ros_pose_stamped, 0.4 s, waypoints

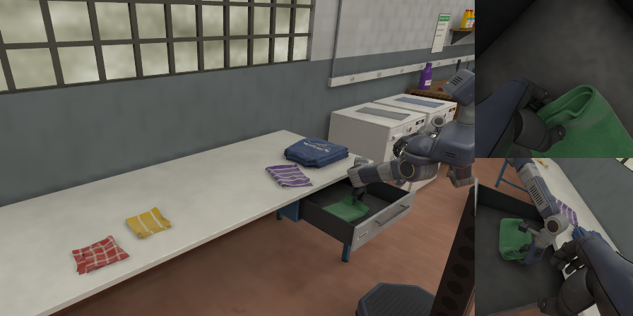R 351 -299 932, 12 17 -98, 56 80 21, 51, tips 14 14 125, 21 80 126, 4 80 126, -13 80 122, -27 82 109. L 463 -87 661, 0 56 -83, 0 83 56, 15, tips 15 -32 124, 21 -62 125, 4 -62 125, -13 -60 121, -27 -62 109. Base. Camera -355 1397 1611, 72 -57 -40, -62 -79 0
right_pose: {position: {x: 0.3513, y: -0.2995, z: 0.9320}, orientation: {x: 0.299, y: 0.948, z: 0.100, w: 0.031}}
right_gripper: {position: 0.0511}
right_thumb: {thumb_x: 0.0145, thumb_y: 0.0140, thumb_z: 0.1245}
right_index: {index_x: 0.0209, index_y: 0.0799, index_z: 0.1257}
right_middle: {middle_x: 0.0043, middle_y: 0.0803, middle_z: 0.1256}
right_ring: {ring_x: -0.0130, ring_y: 0.0801, ring_z: 0.1217}
right_little: {little_x: -0.0270, little_y: 0.0822, little_z: 0.1090}
left_pose: {position: {x: 0.4625, y: -0.0875, z: 0.6606}, orientation: {x: -0.001, y: -0.957, z: -0.291, w: 0.002}}
left_gripper: {position: 0.0146}
left_thumb: {thumb_x: 0.0152, thumb_y: -0.0323, thumb_z: 0.1243}
left_index: {index_x: 0.0208, index_y: -0.0619, index_z: 0.1250}
left_middle: {middle_x: 0.0040, middle_y: -0.0620, middle_z: 0.1252}
left_ring: {ring_x: -0.0128, ring_y: -0.0596, ring_z: 0.1213}
left_little: {little_x: -0.0274, little_y: -0.0619, little_z: 0.1094}
base: {forward: 0.0000, left: 0.0000, turn_left: 0.000}

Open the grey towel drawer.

right_pose: {position: {x: 0.3514, y: -0.2994, z: 0.9320}, orientation: {x: 0.299, y: 0.948, z: 0.100, w: 0.031}}
right_gripper: {position: 0.0513}
right_thumb: {thumb_x: 0.0145, thumb_y: 0.0139, thumb_z: 0.1245}
right_index: {index_x: 0.0209, index_y: 0.0792, index_z: 0.1257}
right_middle: {middle_x: 0.0043, middle_y: 0.0796, middle_z: 0.1256}
right_ring: {ring_x: -0.0130, ring_y: 0.0803, ring_z: 0.1217}
right_little: {little_x: -0.0271, little_y: 0.0815, little_z: 0.1089}
left_pose: {position: {x: 0.4628, y: -0.1368, z: 0.6607}, orientation: {x: 0.001, y: -0.980, z: -0.200, w: -0.002}}
left_gripper: {position: 0.0285}
left_thumb: {thumb_x: 0.0149, thumb_y: -0.0250, thumb_z: 0.1239}
left_index: {index_x: 0.0209, index_y: -0.0690, index_z: 0.1251}
left_middle: {middle_x: 0.0039, middle_y: -0.0686, middle_z: 0.1252}
left_ring: {ring_x: -0.0129, ring_y: -0.0694, ring_z: 0.1214}
left_little: {little_x: -0.0274, little_y: -0.0708, little_z: 0.1094}
base: {forward: 0.0002, left: 0.0000, turn_left: 0.000}
